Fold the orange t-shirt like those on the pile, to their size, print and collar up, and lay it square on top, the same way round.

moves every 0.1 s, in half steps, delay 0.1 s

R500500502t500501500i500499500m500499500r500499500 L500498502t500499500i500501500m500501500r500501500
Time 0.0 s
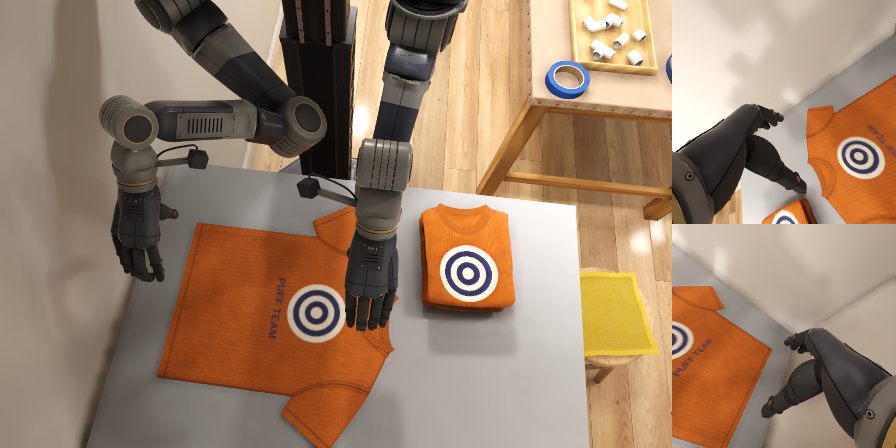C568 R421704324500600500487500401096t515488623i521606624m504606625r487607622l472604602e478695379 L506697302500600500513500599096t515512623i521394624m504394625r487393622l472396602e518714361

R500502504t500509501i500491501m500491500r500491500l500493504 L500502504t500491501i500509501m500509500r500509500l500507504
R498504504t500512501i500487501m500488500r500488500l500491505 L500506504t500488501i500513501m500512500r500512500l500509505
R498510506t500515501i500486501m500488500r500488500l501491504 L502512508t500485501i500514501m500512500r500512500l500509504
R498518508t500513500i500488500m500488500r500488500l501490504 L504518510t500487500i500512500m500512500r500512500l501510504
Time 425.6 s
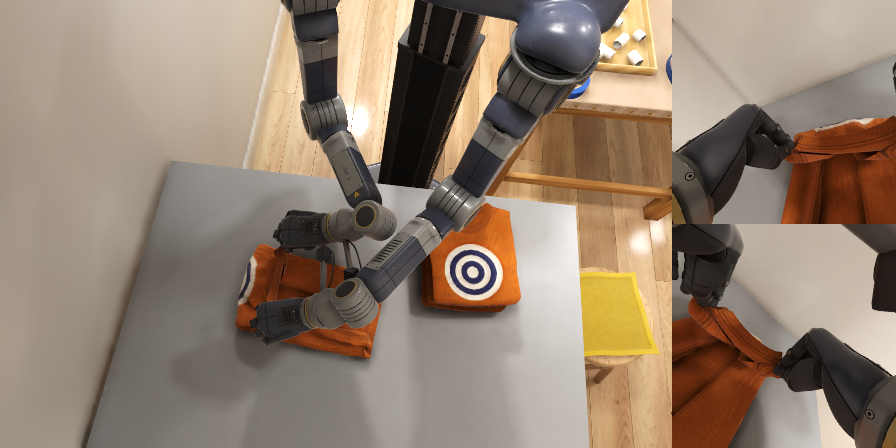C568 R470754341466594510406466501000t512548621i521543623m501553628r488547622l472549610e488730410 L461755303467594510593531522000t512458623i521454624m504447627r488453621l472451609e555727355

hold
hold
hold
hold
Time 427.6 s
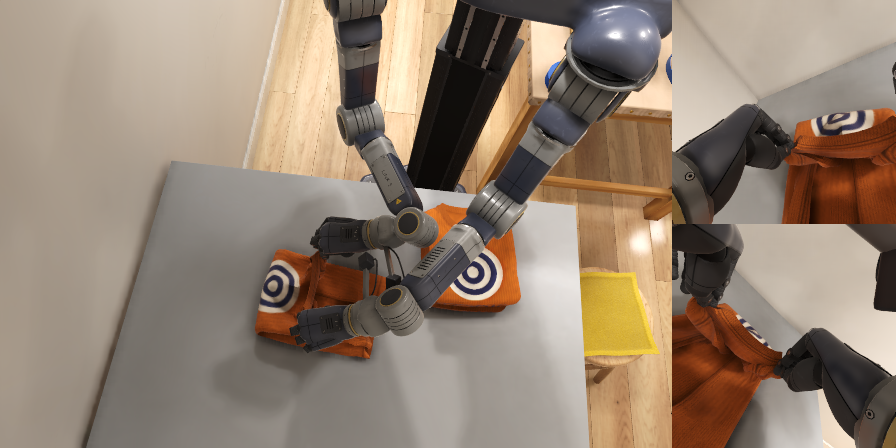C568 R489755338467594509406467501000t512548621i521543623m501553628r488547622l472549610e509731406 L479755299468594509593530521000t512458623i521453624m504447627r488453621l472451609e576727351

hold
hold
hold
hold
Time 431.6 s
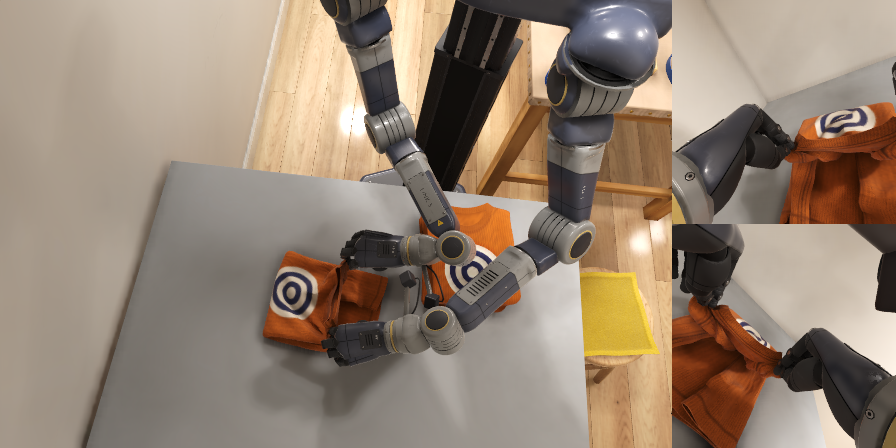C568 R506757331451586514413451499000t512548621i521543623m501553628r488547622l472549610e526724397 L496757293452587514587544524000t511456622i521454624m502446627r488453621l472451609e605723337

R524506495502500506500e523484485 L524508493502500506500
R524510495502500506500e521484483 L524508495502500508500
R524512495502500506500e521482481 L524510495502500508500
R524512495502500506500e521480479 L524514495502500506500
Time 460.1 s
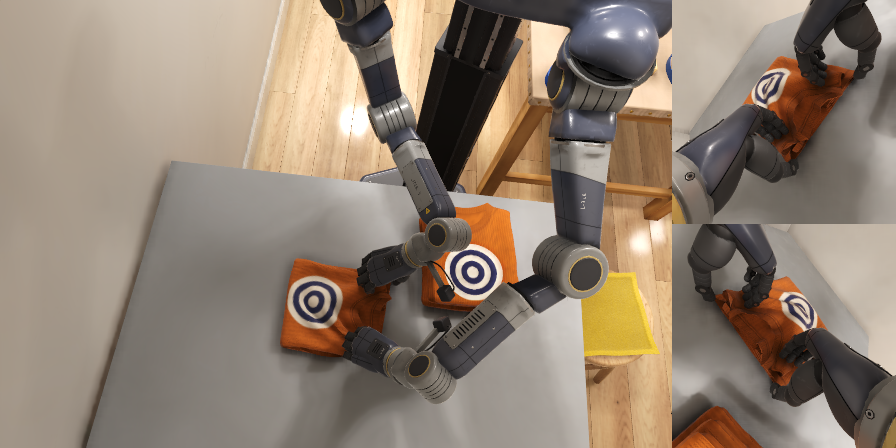C568 R523772324500600500402500478043t514518624i521576625m504576625r487577622l473579609e527727406 L515771289499600500581500442044t515483624i521424625m504424625r488423622l472421609e595702313

R500502502
R500504502 Li501500501m500499501
Rm500500501 L500504504
hold
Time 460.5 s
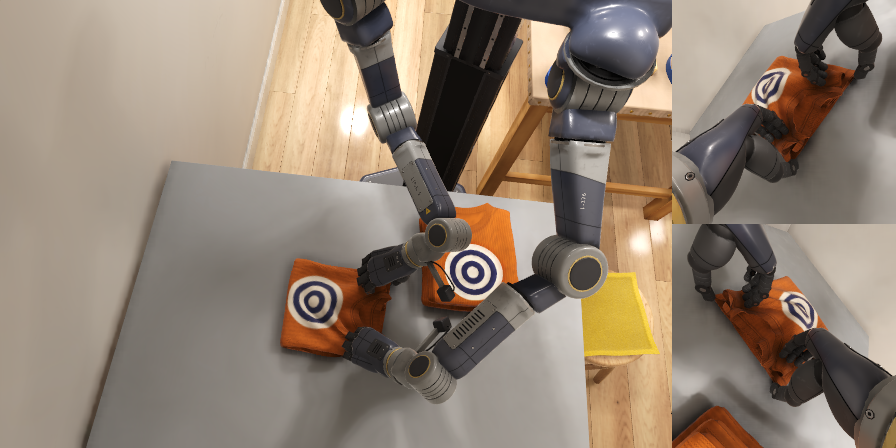C568 R523773324499600500402499478043t514518624i521576625m504576625r487577622l473579609e527727406 L515772288499600500582501442043t515483624i521424626m505424625r488423622l472421609e595702313

L500504502i500499500
R500504502 Lm499498501
Rm500501500 L500506502
hold
Ri500499501 Li500498500
Lm499497501
Rm500500501
Lm500497500
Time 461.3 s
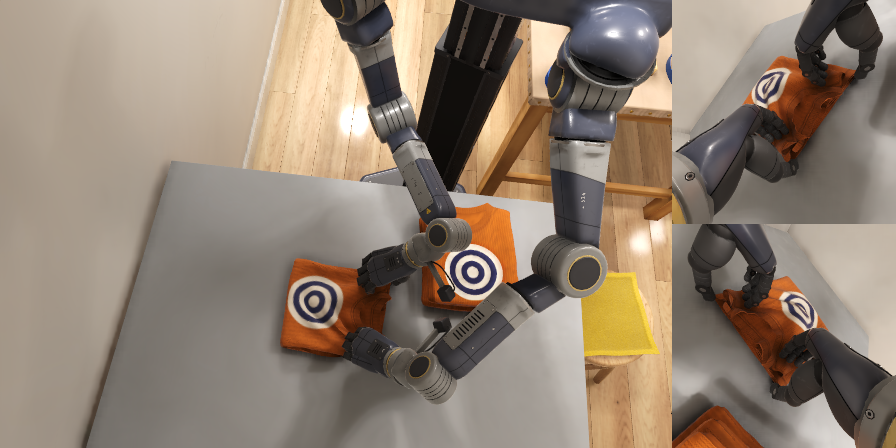C568 R523772324499600500402499478043t514518624i521576626m504576625r487577622l473579609e527727406 L515772288499600500582501442044t515483624i521424625m504424625r488423622l472421609e595702313

hold
Ri500499499
Rt501504500i500492499m500495500r500495500l500495500 L500504504t500495501i500505500m500504501r500506500l500506500
Ri500493500
Ri500495500m500495500r500495500l500495500 Li500505500m500504500r500506500l500506500
Rt500503501i500494500m500495500r500495500l500495500 Lt500495500i500505500m500505500r500506500l500505500
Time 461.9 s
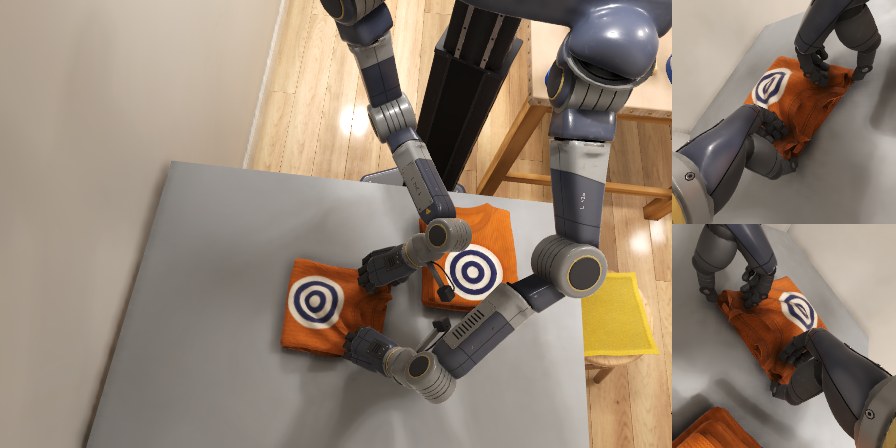C568 R523773324499600500402499478035t515521624i521570626m504572625r488572622l472574609e527727406 L515772289499600500581501442036t515478625i521428625m504427625r488429622l472427609e595702313

Rt500503500i500493499m500495500r500495500l500495500 Lt500494500i500505500m500505500r500506500l500505500
Rt500503500i500494500m500495500r500495500l500495500 Lt500494500i500506500r500506500l500505500
Rt500505500i500494500m500495500r500495500l500495500 Lt500494500i500506500m500505500r500506500l500505500
R500504504i500495500m500495500r500495500l500495500 Lt500494499i500506499r500506500l500505500
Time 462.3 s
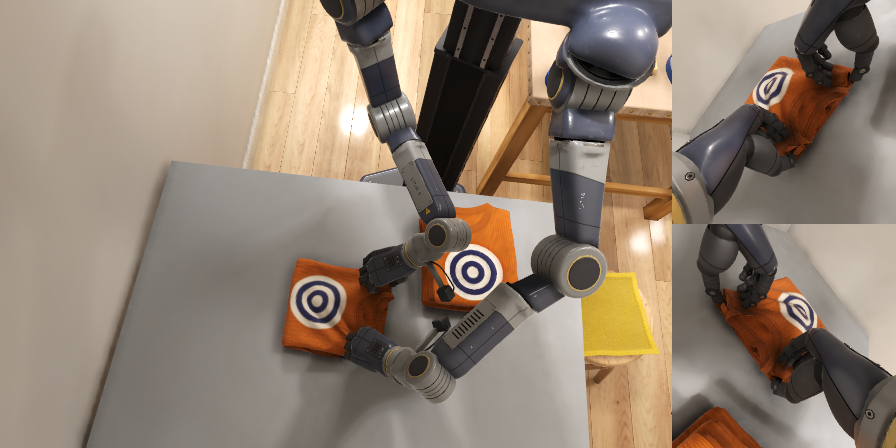C568 R523773324499600500402499478026t515525624i521565626m504567625r488566622l472568609e527727406 L515772289499600500581501442024t515472625i521433626m504432625r488436622l472433609e595702313

R500506504t500504500i500493499m500495500r500495500l500495500 L502506500t500494499i500507499m500504500r500506500l500505500
Rt500505500i500493499m500495500r500495500l500495500 Lt500495500i500506500m500504501r500506499l500505500
Rt499505500i500494500m500495500r500495500l500495500 Lm500504500r500506499l501505500
Rt499505500i500495500m500495500r500495500l500495500 Lt500496500i500506500m500505500r500506500l501505500
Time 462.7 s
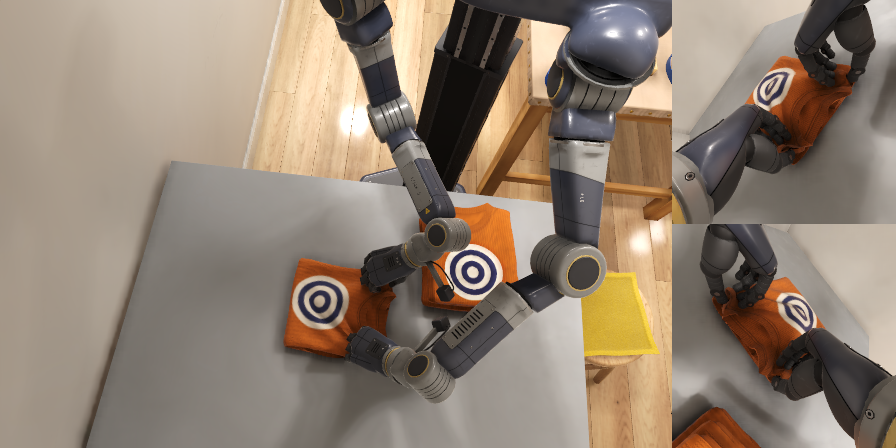C568 R523773324499600500402499478015t516530625i521558626m504561625r488560622l472562609e527727406 L515772289499600500581501442014t516466625i521438626m504437625r488444621l472440609e595702313

Rt499505500i500494500m500495500r500495500l500495500 Lt499495500i500507500m500505500l500505500
Rt500506500i500493499m500495500r500495500l500495500 Lt499494499i500508499m500505500r500505500l500505500
Rt500506500i500493499m500495500r500495500l501495500 Lt499494500i499503499m500505500r500506500l500505500
Rt500507499i500493498m500495500r500494500l501495500 Lt500493500m500505500l500505500
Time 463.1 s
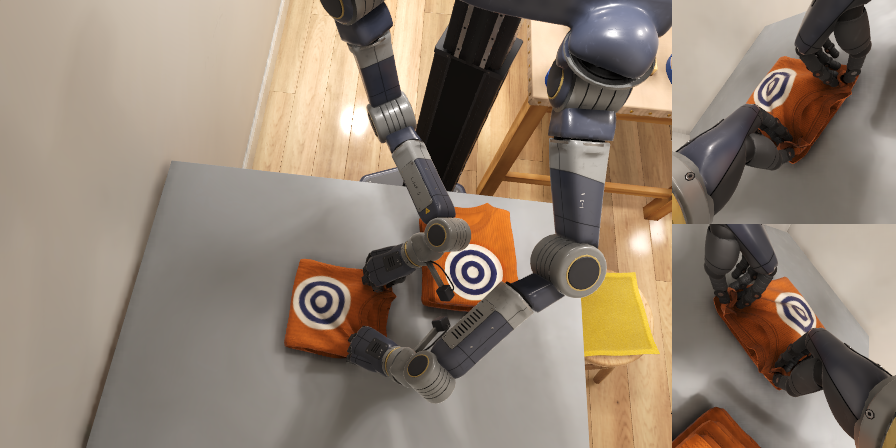C568 R523773324499600500402499478005t515534625i521553626m504557625r487554622l472555609e527727406 L515772289499600500581501442007t515463625i522441627m504442625r488450622l472446609e595702313

Rt500507499i500494498m500495500r500494500l500495500 Lt500493500m500505500l500505500
Rt499508499m500500499r500495500l500495500 Lt500491499m500506500
Rt501518494i499492497m500496498 Lt500496498m500506499
Rt504534484i497483492m501490495 Lt500488496i500507498m500503498r500497500l500497500
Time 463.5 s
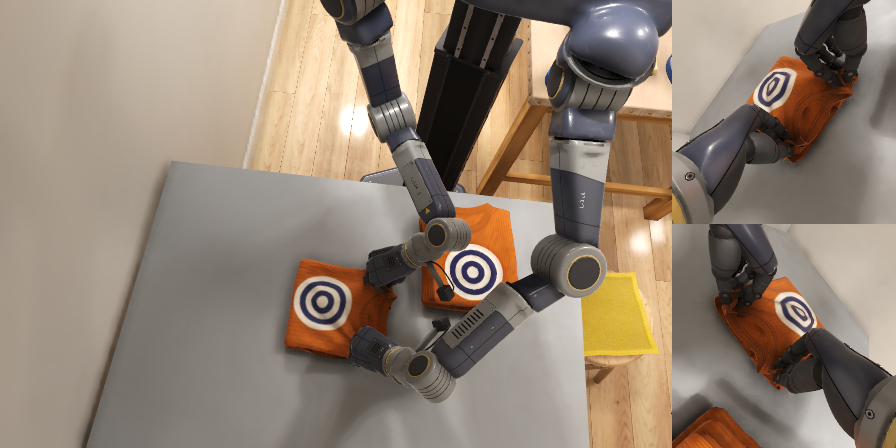C568 R523773324499600500402499478002t515537625i522551625m504556625r487547622l472549609e527727406 L515772289499600500581501442003t516461626i521440626m504445627r488453622l472451609e595702313

Rt506546472i496475487m501485494 Lt502469488i499518494m501509496r500499500l500499500
L502506500t505454476i498526489m501513493
Lt506450471i498528487m501516492
Rt507545472i496474486m502485493
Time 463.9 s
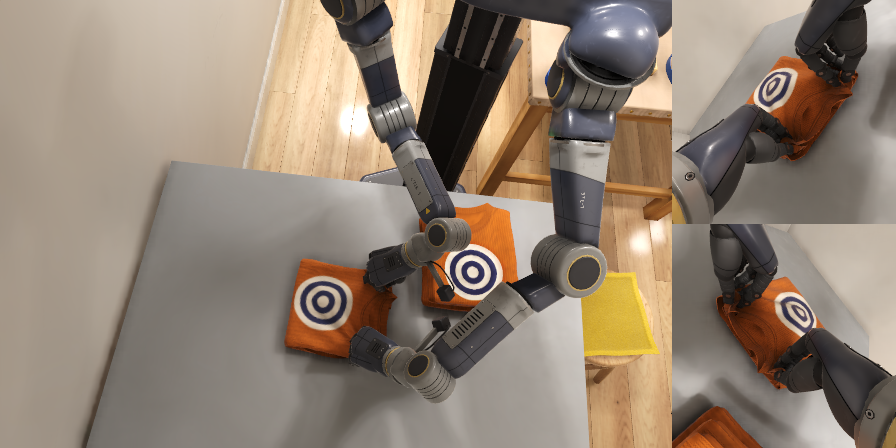C568 R523773324500600500402499478000t515538625i522551626m503555626r487547622l472549609e527727406 L515772289499600500582501442000t516457625i523442626m504444626r488451622l472450609e595702313

hold
Ri496473486 L502506500
hold
R500506502t507545472m500484493
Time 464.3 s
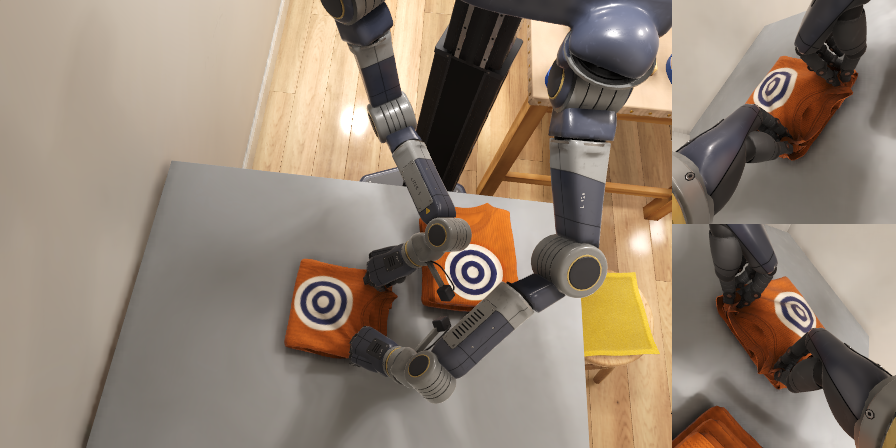C568 R523773324499600500402499478000t515538625i522550626m505556626r487547622l472549609e527727406 L515772289499600500581501442000t516457625i522441626m503444626r488451622l472450609e595702313

Rt507546472
hold
Rt508546472i496473485
Rm504486493
hold
R500508504
hold
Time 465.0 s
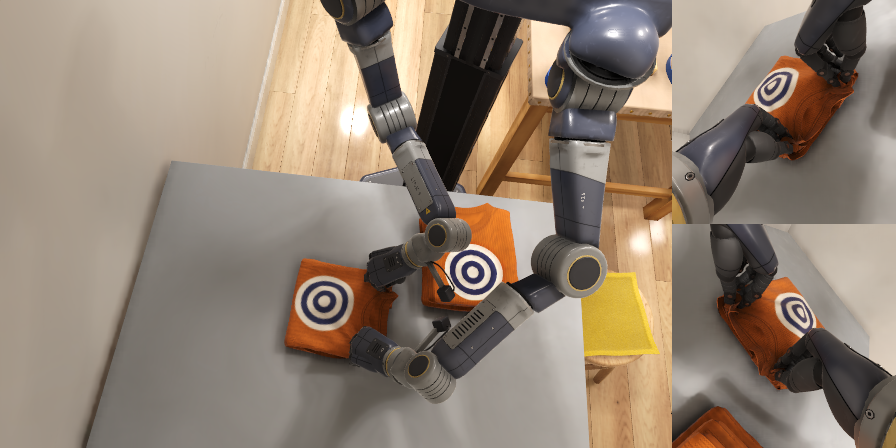C568 R523773324499600500402499478000t514539625i522550626m501553625r487547622l472549609e527727406 L515772289499600500581501442000t516457625i522441626m503444626r488451622l472450609e595702313

hold
hold
R500506504
hold
hold
hold
hold
hold
hold
hold
hold
hold
hold
hold
hold
hold
hold
hold
Rt508546472
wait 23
R498504504 L500504500
R498502504 L500500500
R498496506 L500494500
R498488506 L500488502
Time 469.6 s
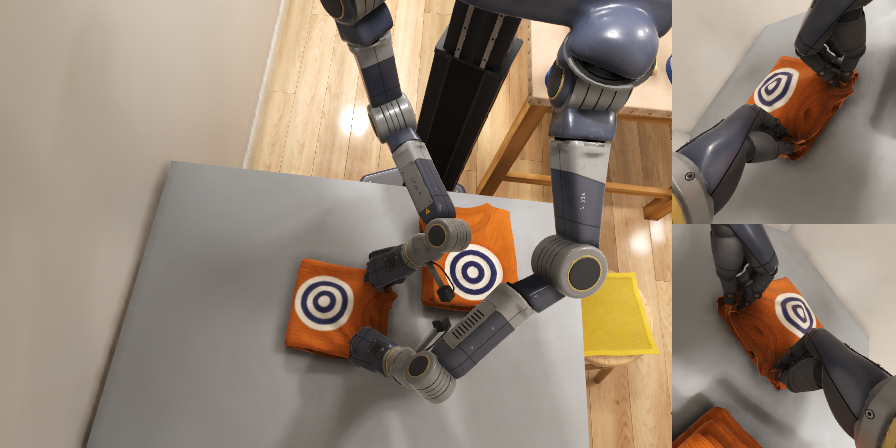C568 R523772324500600500402500478000t514539625i522550626m501553626r487547622l472549609e527727406 L515771289499600500581501442000t516457625i522442626m503443627r488451622l472450609e595702313

R496482504 L498484502
R496480504 L496480502
R498480502 L496480504
R498482504 L498480504
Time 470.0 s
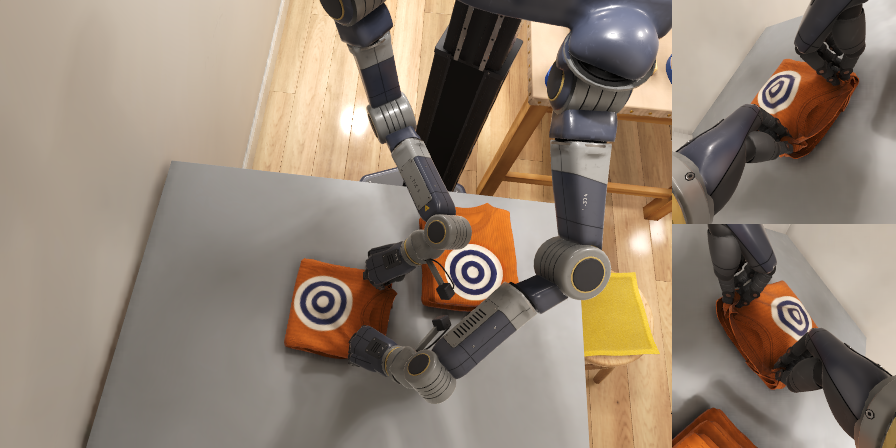C568 R522768324500600500402500478000t513540624i522551626m501553626r487547622l472549609e527727406 L515767289500600500581500442000t516457625i522442626m503443627r488452622l472450609e596701312

R498482502 L498480502
R498482502 L498482502
R496486502 L498486504
R496492502 L498490504
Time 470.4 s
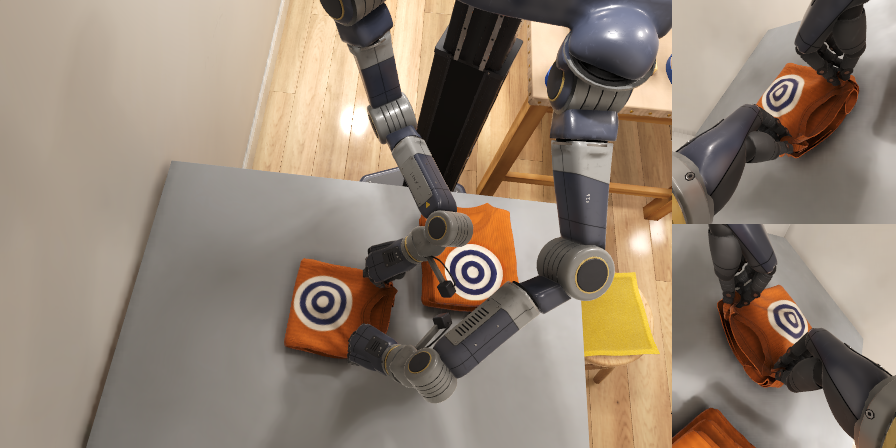C568 R522765324500600500402500478000t513540624i522551626m501553626r487547622l472549609e527727405 L514764289499600500581500442000t516457625i522442626m503443627r488452622l472450609e597700312

R498496502
hold
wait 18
R500498504
R500496504 L498496502
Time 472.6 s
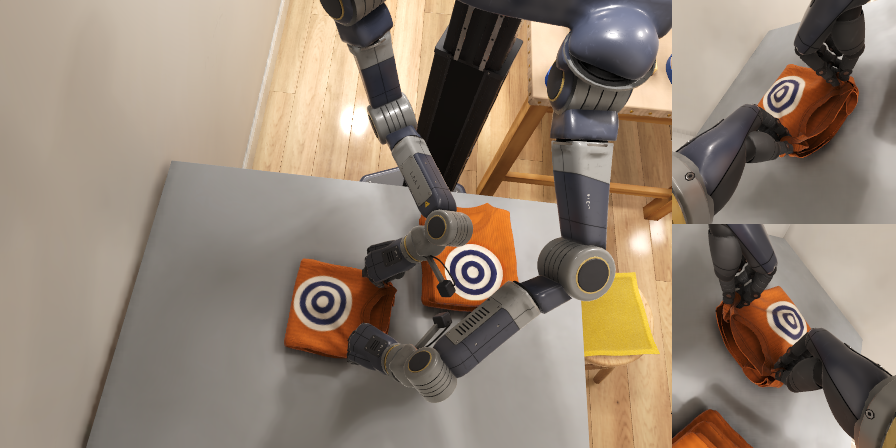C568 R522764324500600500402500478000t513540624i522551626m501553626r487547622l472549609e527727405 L514763289499600500581500442000t516457625i522442626m503443627r488452622l472450609e597700312

R498492504 L498492502
R496490504 L496488504
R494488504 L496486504
R494484504 L494484504
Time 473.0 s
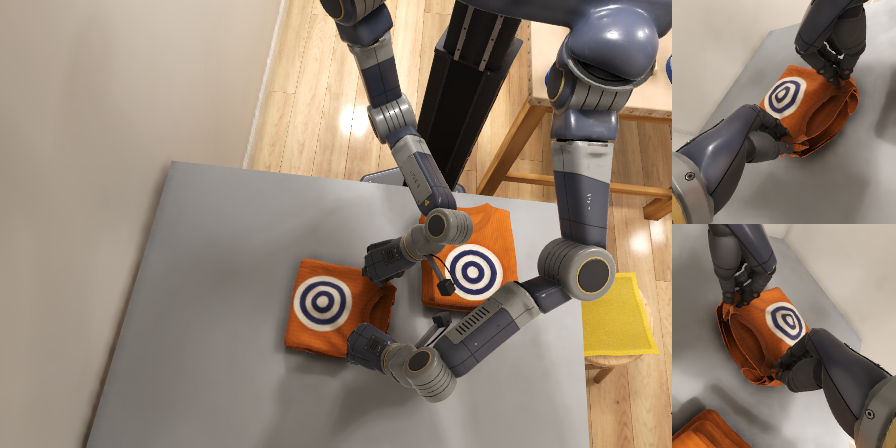C568 R521763325500600500402500478000t513540624i522551626m501553626r487547622l472549609e527727405 L514762289500600500582500442000t516457625i522442626m503443627r488452622l472450609e597699311

R492480504 L492480504
R492476504 L492476506
R490474504 L490472506
R490472504 L490470504e495482488
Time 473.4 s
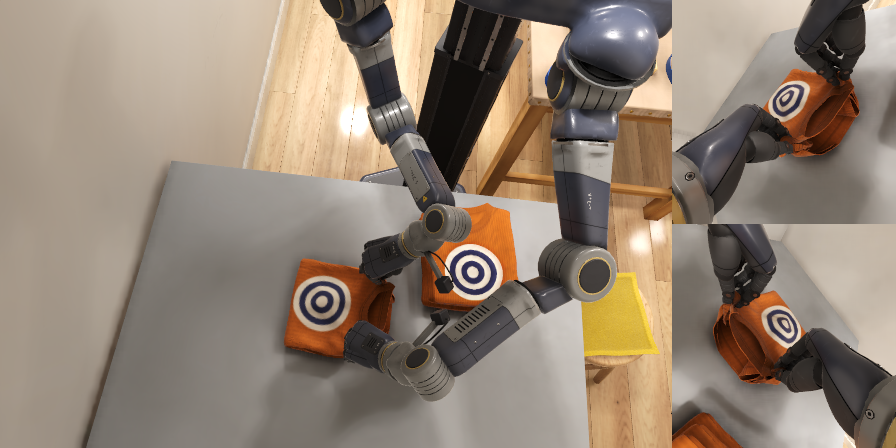C568 R519758325500600500402500478000t513540624i522551626m501553626r487547622l472549609e527727405 L512757289500600500581500442000t516457625i522442626m503443627r488452622l472450609e596698310

R490468504 L488468503
R488466505 L488466503
R488466505 L488466505
R488466503 L488466505
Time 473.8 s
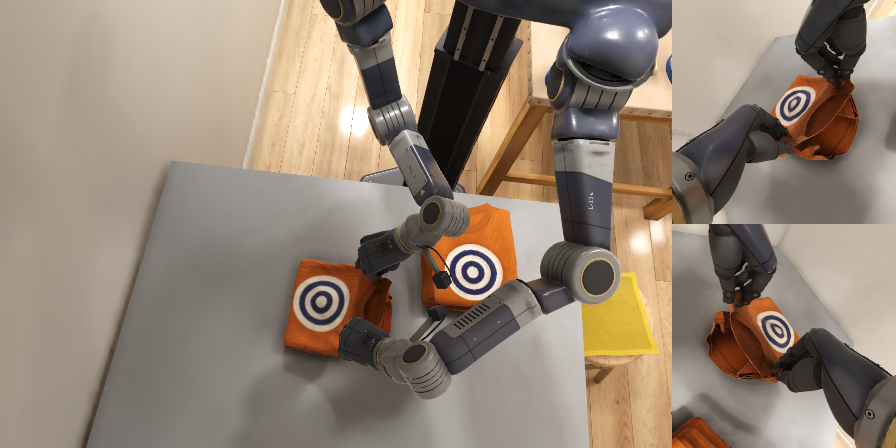C568 R517751325500600500402500478000t513540624i522551626m501553626r487547622l472549609e527727404 L509750290499600500581500442000t516457625i522442626m503443627r488452622l472450609e596694308

R488466503 L488466503
R488466503 L488466503
R488466503 L488466503
R486466503 L488466505
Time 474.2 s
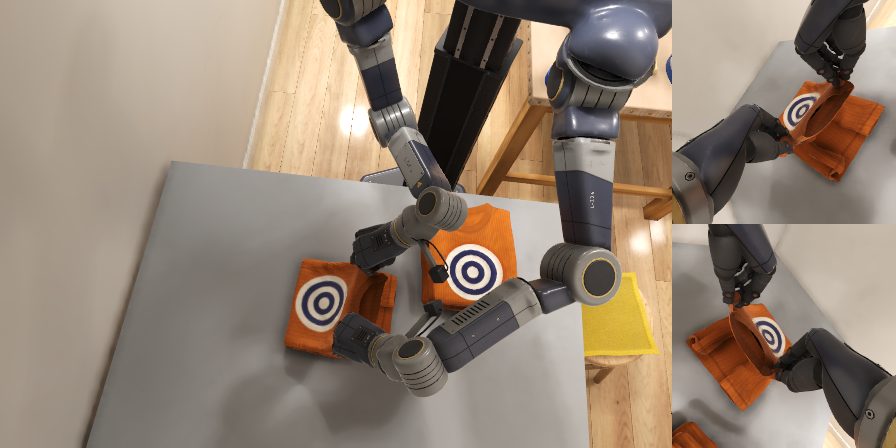C568 R514744326500600500402500478000t513540624i522551626m501553626r487547622l472549609e527726402 L507743290499600500581500442000t516457625i522442626m503443627r488452622l472450609e594691307

R484466503 L488464505
R484466505 L486464503500498500500e488476489
R484466503500498500500 L486464501
R484468503e514492491 L488468501500498500500
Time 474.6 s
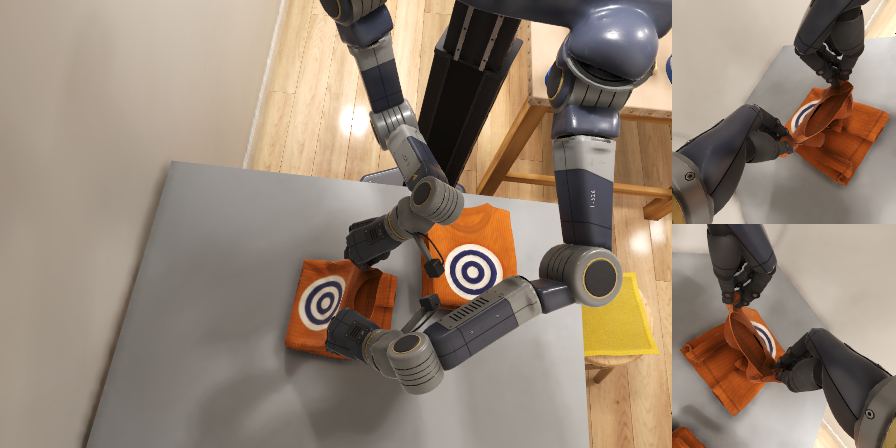C568 R511736326500600500402500478000t513540624i522551626m501553626r487547622l472549609e528724399 L504735290500600500582500443000t516457625i522442626m503443627r488452622l472450609e592687305

R490480504500498500500 L492480504
R498494502
L500498502
hold
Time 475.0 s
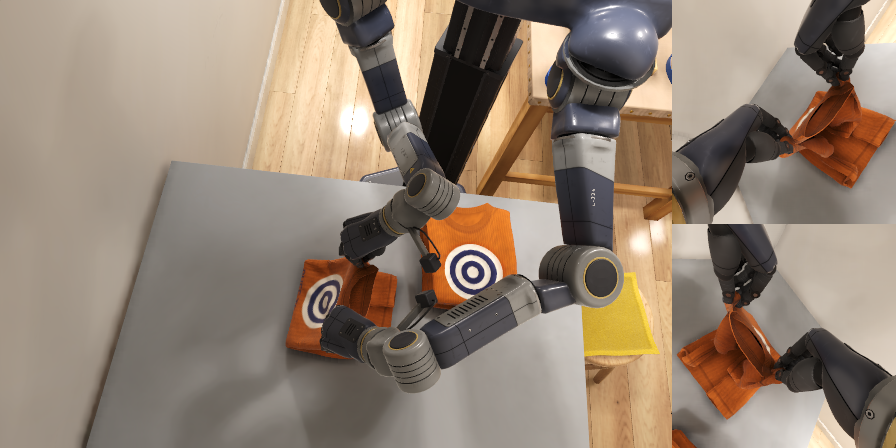C568 R509733326500600500403500476000t513540624i522551626m501553626r487547622l472549609e529724398 L502732290500600500582500443000t516457625i522442626m503443627r488452622l472450609e591686305

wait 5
R498500504 L498500504
R496500504e508498502 L494500504
R490502504e512498505 L490502504
R486504503e506498504 L488502503
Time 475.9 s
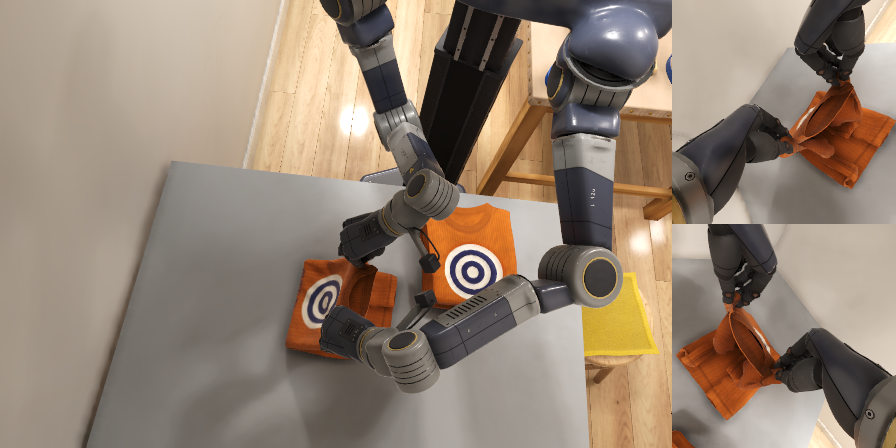C568 R509733326500600500403500477000t513540624i522551626m501553626r487547622l472549609e531724399 L502732290500600500582500443000t516457625i522442626m503443627r488452622l472450609e590686305

R484506505e498502506 L484506505
R482508507 L480508507
R476512507500500502500 L478512507
R474514507 L476514507500498502500
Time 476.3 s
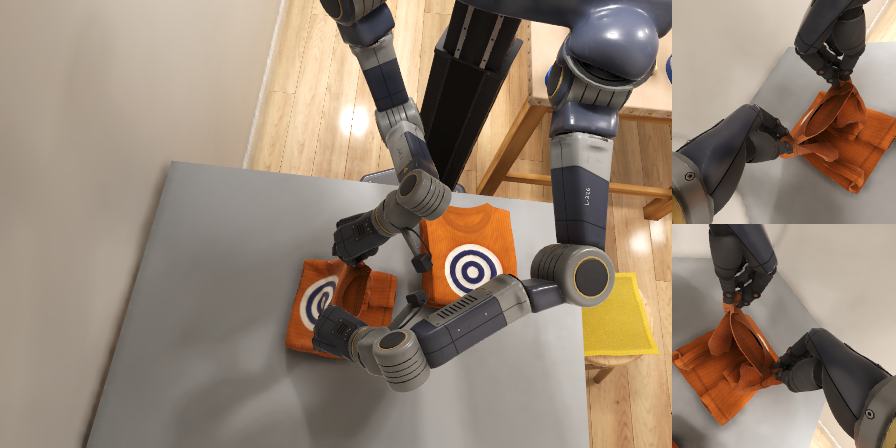C568 R505735327500600500403500476000t513540624i522551626m501553626r487547622l472549609e529725401 L498734291500600500582500443000t516457625i522442626m503443627r488452622l472450609e586686305

R476516507500500502500 L478516507
R478518507 L480518505500500504500
R482520505500500502500 L482520505
R484522505500500504500 L484520507500500504500
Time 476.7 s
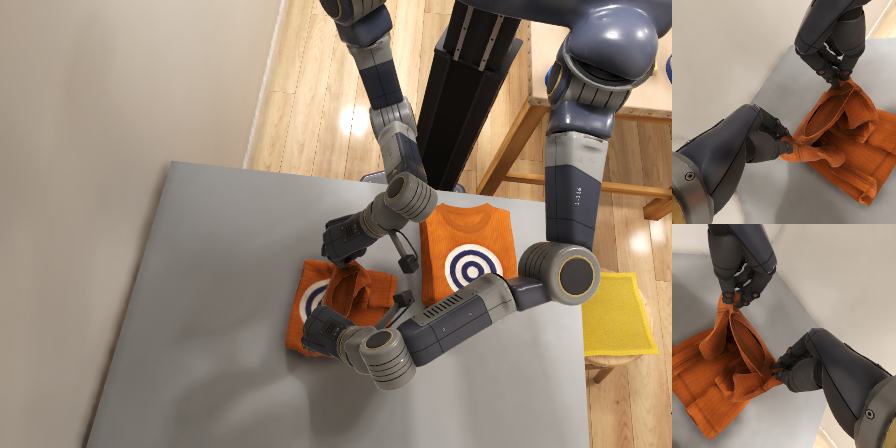C568 R499739328498600500403498476000t513540624i522551626m501553626r487547622l472549609e526726403 L493738292498600501583502444000t516457625i522442626m503443627r488452622l472450609e582688307

R486522505500500504500 L486520505500500504500
R488524505502500504500 L488522503500500504500
R488526503502500506500 L488526505500500506500
R490528504502500508500 L490530506502500508500
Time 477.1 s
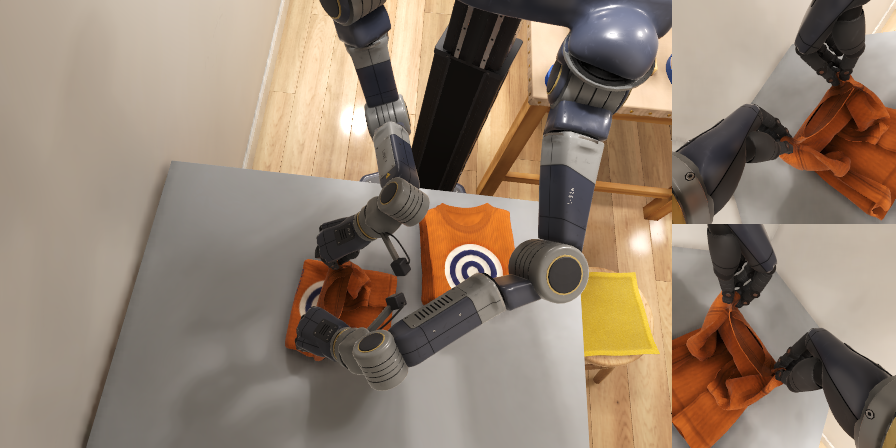C568 R496745328495600501403495476000t513540624i522551626m501553626r487547622l472549609e524728406 L489744292495600501582505444000t516457625i522442626m503443627r488452622l472450609e580691309

R494528504500500508500 L496528504502500508500
R498528504500500506500 L500526504500500506500
R504526502502500506500 L504524500500500506500
R512524501502500506500 L510526500502500506500
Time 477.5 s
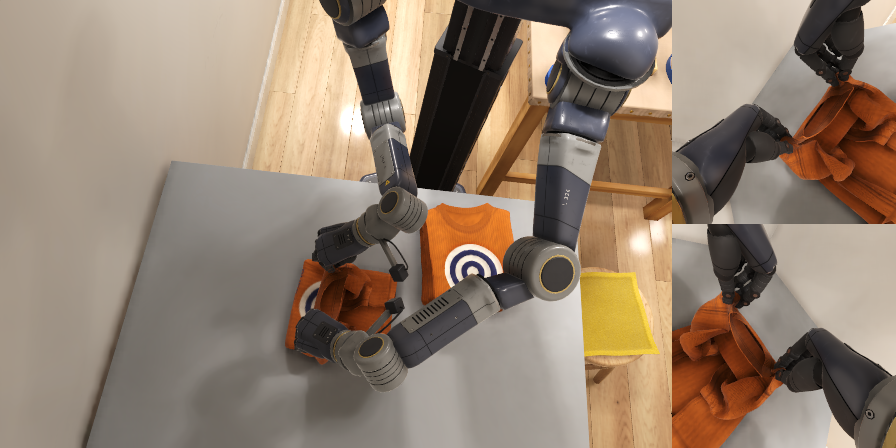C568 R495751329489599502403490476000t513540624i522551626m501553626r487547622l472549609e522729409 L488750293489599502582510443000t516456625i522441626m503443627r488452622l472450609e580695311

R518524501500500506500 L518524501502500506500e516514505
R520524499500500506500 L522522499500500506500e520514503
R522522499502500504500 L524522499500500506500e520516505
R524520499502500504500 L524522501502500506500
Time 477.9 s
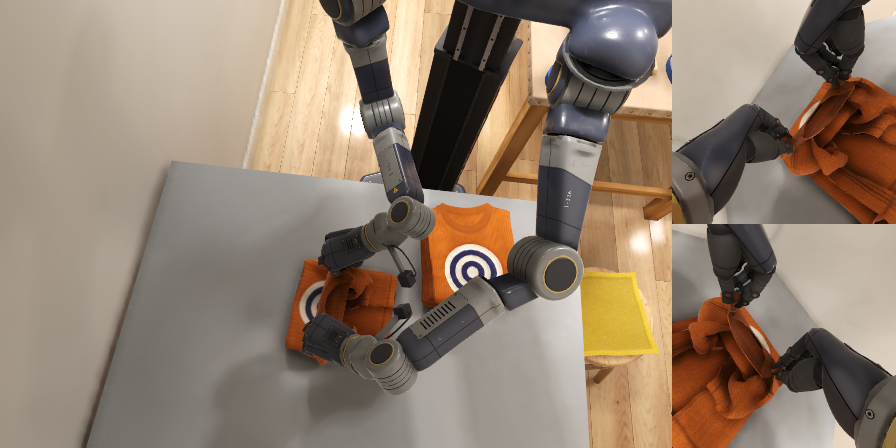C568 R498757328484599503404486476000t513540624i522551626m501553626r487547622l472549609e523729409 L492756292485599502581514443000t516456625i522441626m503443627r488452622l472450609e585699312

R524520499500500504500 L524520499t506453471
R522518499500500504500 L522518499500500504500
R522516499500500504500 L522516499500500504500
R524516499500500504500 L524516499502500504500
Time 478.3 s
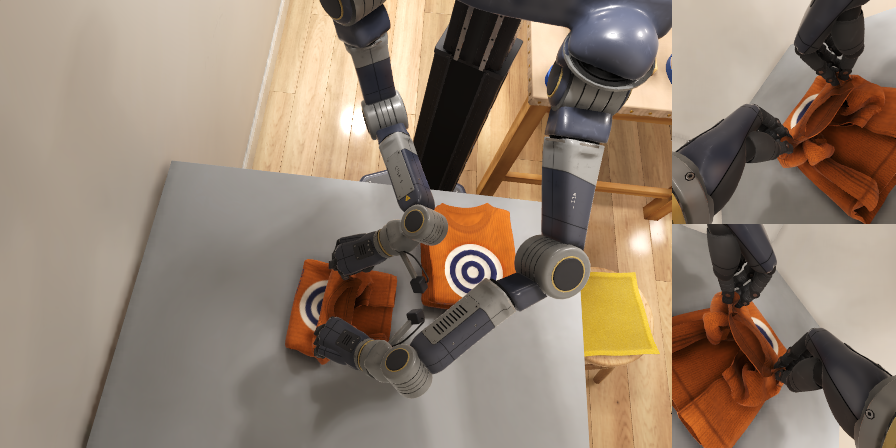C568 R503761327481598503404483476000t513540624i522551626m501553626r487547622l472549609e524729409 L497760292481598503581517444000t516456625i522441626m503443627r488452622l472450609e589702314

R526518499502500504500 L526516499502500504500
R524516499502500504500 L526514497500500504500
R522512499500500504500 L522512499500500504500
R520510499 L518510501
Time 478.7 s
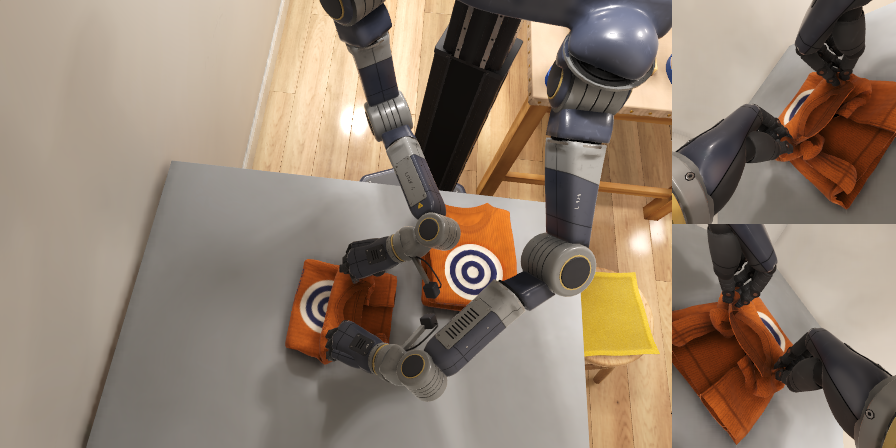C568 R509765327478597504405479476000t513540624i522551626m501553626r487547622l472549609e526728407 L502764291478597504580521444000t516456625i522441627m503443627r488452622l472450609e593705316

R516508501500500502500 L514508501500500502500
R512504501 L512506501
R508502500 L510502500
R504502500 L506500500500500500500
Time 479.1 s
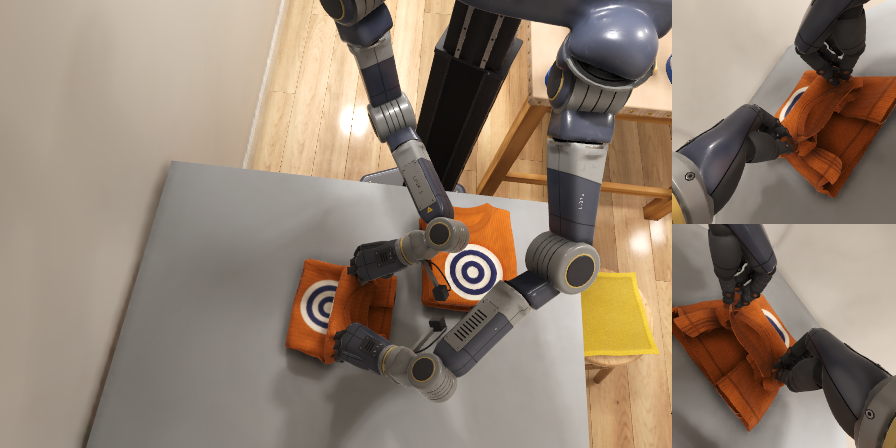C568 R512766326476597504405478476000t513540624i522551626m501553626r487547622l472549609e527727406 L506766290476597504580522444000t516456625i522441627m503443627r488452622l472450609e595707317

hold
hold
hold
hold
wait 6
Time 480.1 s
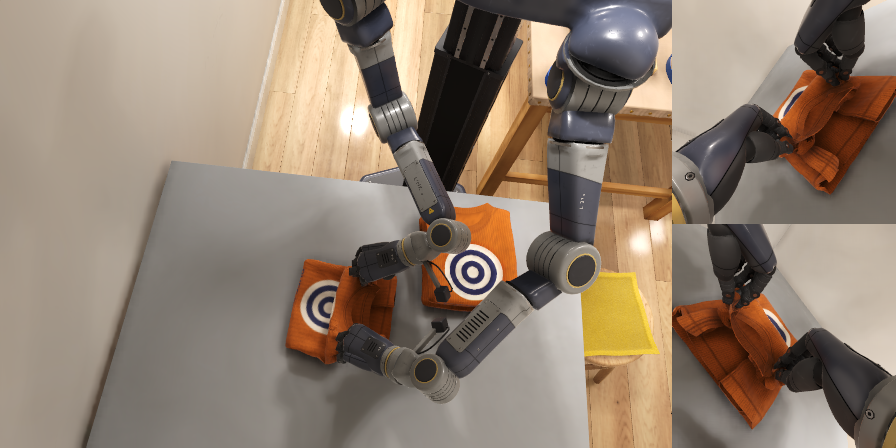C568 R513767326476597504405478476000t513540624i522551626m501553626r487547622l472549609e527727406 L506766290476597504580522444000t516456625i522441627m503443627r488452622l472450609e595707317

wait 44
L500500502500498500500
R502500502500500498500 L502500502502496498500
R504500502500500496500 L504500502504494494500
R506502502498500496500 L506500502504490492500
R508502502498502494500 L506502500506488492500
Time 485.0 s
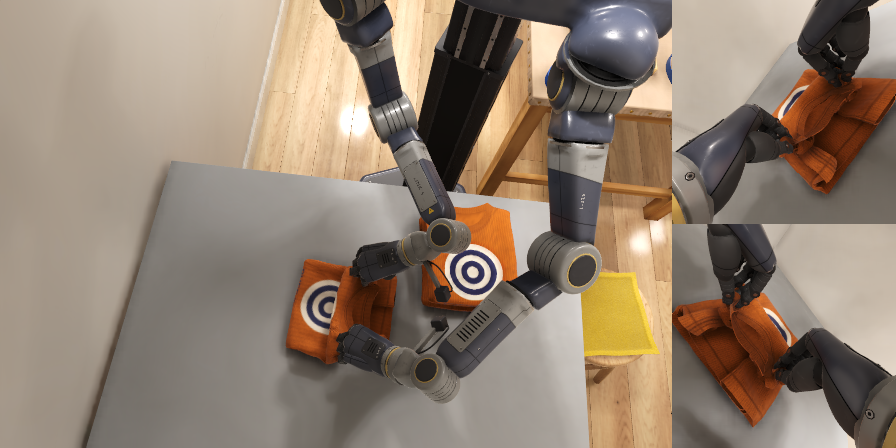C568 R513767326478598504405480476000t513540624i522551626m501553626r487547622l472549609e527727406 L507766290480598506583520449000t516456625i522441627m503443627r488452622l472450609e596707317

R508502502498502494500 L508502500506488490500
R508502502498500492500 L508502500507486488500
R508504502498500492500 L510504500509486488500e504492494
R508504502498502492500 L508504502509486488500
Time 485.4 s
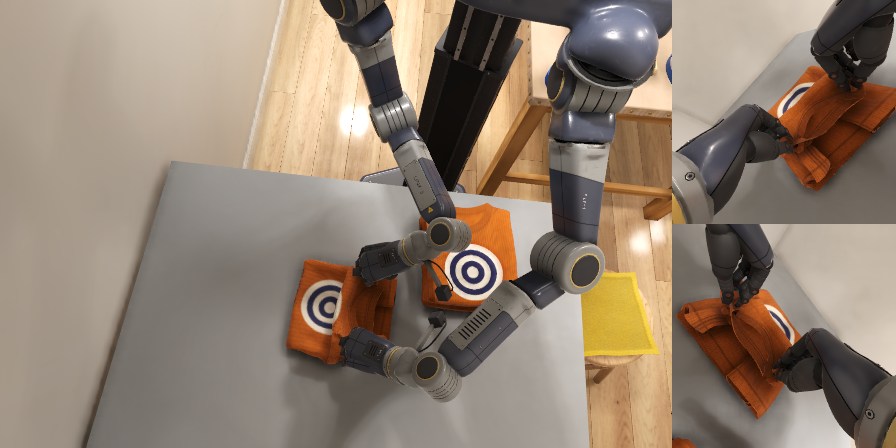C568 R516768326484599503404485477000t513540624i522551626m501553626r487547622l472549609e528727406 L509767290487599510590516459000t516456625i522441626m503443627r488452622l472450609e597706316

R508502502498502494500 L508502500506486490500
R508502500498502494500 L508502500506488492500
R506502500498500494500 L506502502506490492500
R502502502498500496500 L504502502504494494500
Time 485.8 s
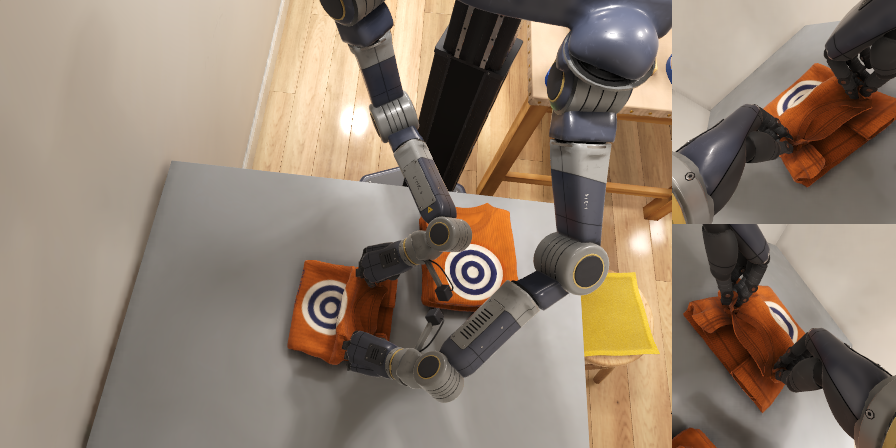C568 R518769325489599502403489478000t513540624i522551626m501553626r487547622l472549609e528727406 L511768290492599515594512468000t515456625i522442626m503443627r488452622l472450609e598705316

R502502504 L502500502502496496500
hold
R500500502500500498500
hold
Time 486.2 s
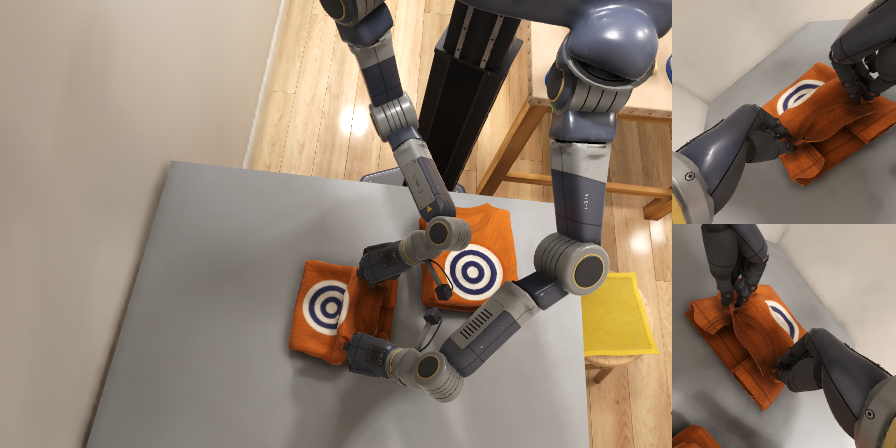C568 R518769326490599502403490478000t513540624i522551626m501553626r487547622l472549609e528727407 L511768289494599516595511470000t515456625i522442626m503443627r488452622l472450609e598705316

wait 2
R502498504 L502500502
R506500504t507537479i497479489m504490494r500504500l499504501 L506500500t505461478i498522489m502512493r499497500l499497501
R508500502t504512494i499501499m503503498r499514501l498514501 L506498500t502488493i499505496m501498497r499488501l498488501
R506500502t502486500i499517501m501514500r499523500l499521501 L504498502t500517499i500489499m501487499r500479500l499481501
